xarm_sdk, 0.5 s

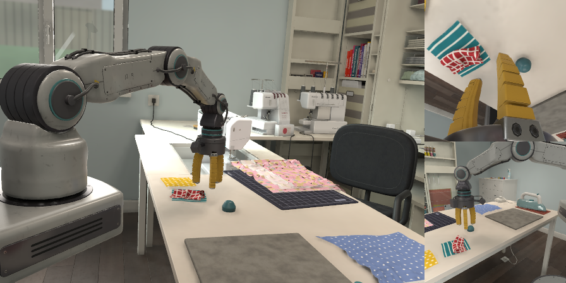R 640 19 68, 0 0 -100, 26 -97 0, 57. Camera -347 -562 412, 85 50 -18, 51 -86 6
arm.set_servo_cartesian([639.8, 19.4, 67.9, 180.0, 0.1, 15.1])
arm.set_gripper_position(484)

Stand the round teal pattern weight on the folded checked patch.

arm.set_servo_cartesian([635.8, -50.5, 65.6, 179.9, 0.1, 15.2])
arm.set_gripper_position(510)
